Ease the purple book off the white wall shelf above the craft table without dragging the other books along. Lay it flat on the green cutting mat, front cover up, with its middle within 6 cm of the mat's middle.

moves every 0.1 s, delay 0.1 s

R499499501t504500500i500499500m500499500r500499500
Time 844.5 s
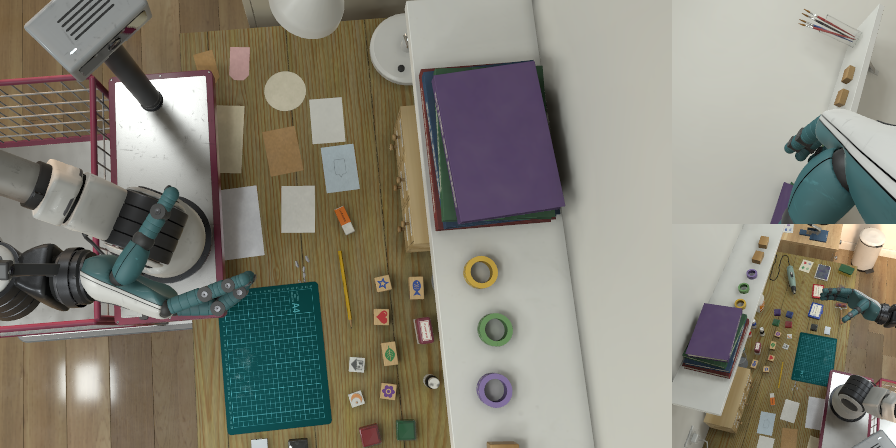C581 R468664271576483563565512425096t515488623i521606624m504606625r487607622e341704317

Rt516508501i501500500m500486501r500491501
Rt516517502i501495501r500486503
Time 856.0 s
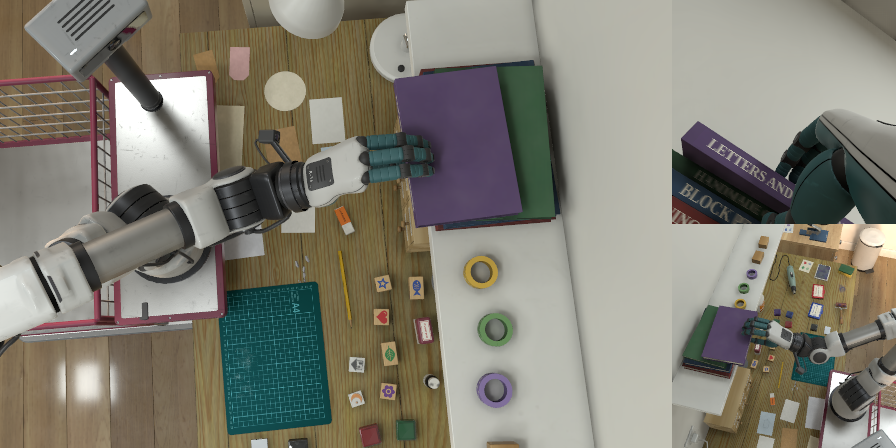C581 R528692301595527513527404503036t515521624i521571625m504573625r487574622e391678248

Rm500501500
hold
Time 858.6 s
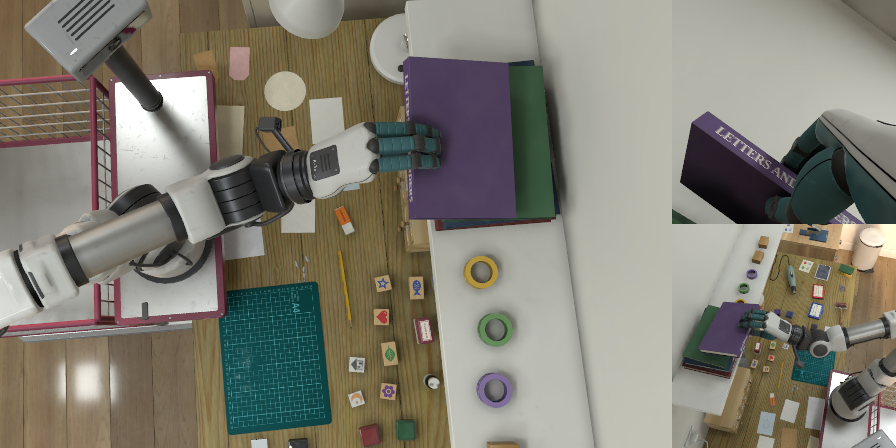C581 R528679301595528513528404503014t517534624i520563626m504562625r488561622e387679250

R493483501
hold
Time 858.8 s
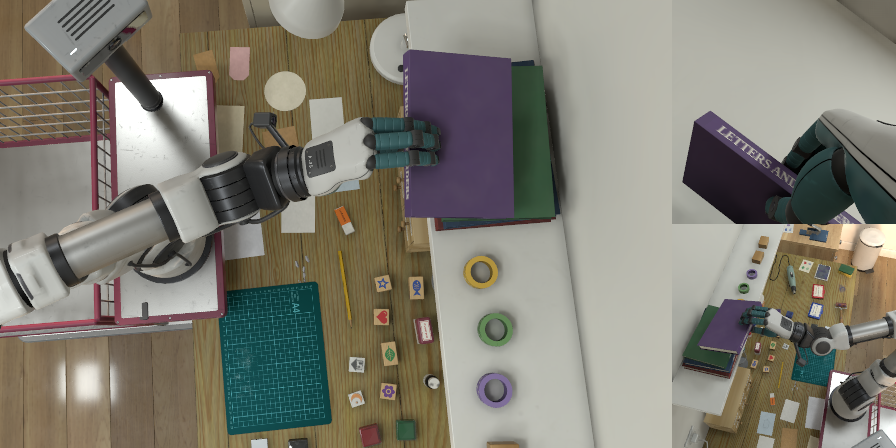C581 R527674301595528513528404503014t517534624i519563626m504562625r487560622e384679250

R498496501t500529487
hold
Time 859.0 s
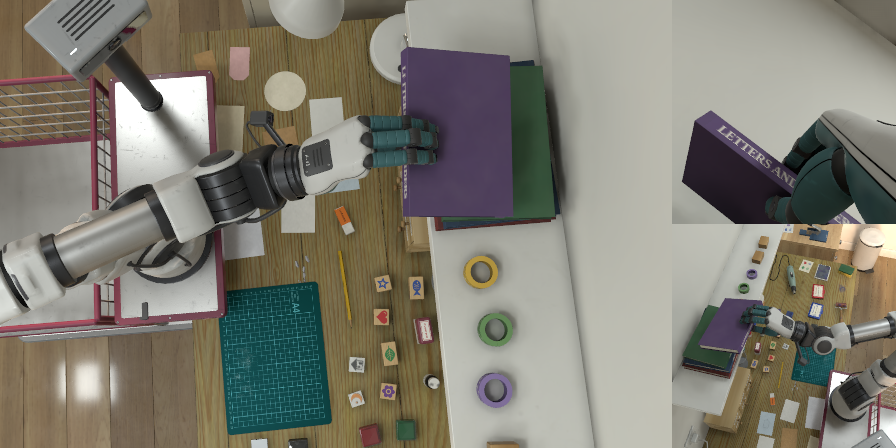C581 R526674301595528512528404503014t517534624i519563626m504562625r487560622e384679250

hold
R493495499
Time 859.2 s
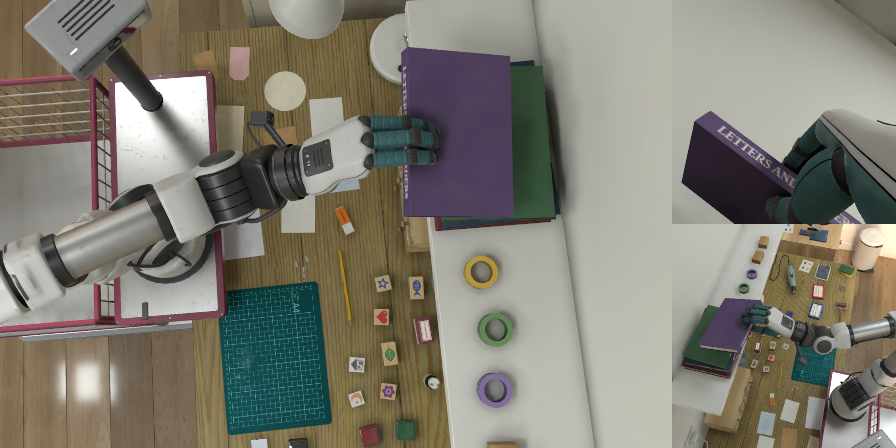C581 R526673301595528512528404503014t517534624i519563626m504562625r487560622e384679250

R486491495
R479486490
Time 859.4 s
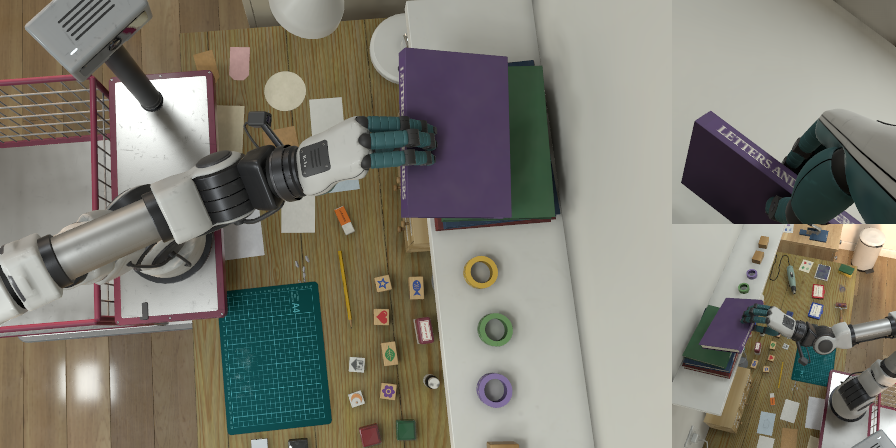C581 R524672300595528512528404503014t517534624i519563626m504562625r487560622e381681249

R475484485
R469483478t499529488
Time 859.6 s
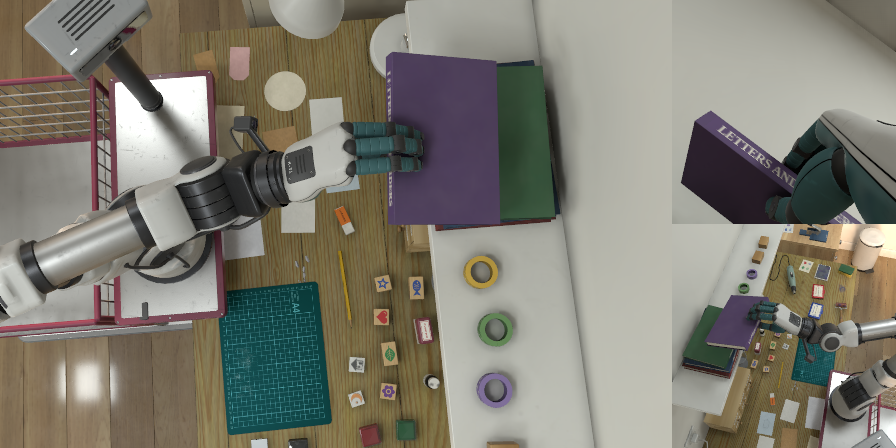C581 R520670297595528512528404503014t517534624i519563626m504562625r487560622e379682249

R465484471500499500500
R464488465
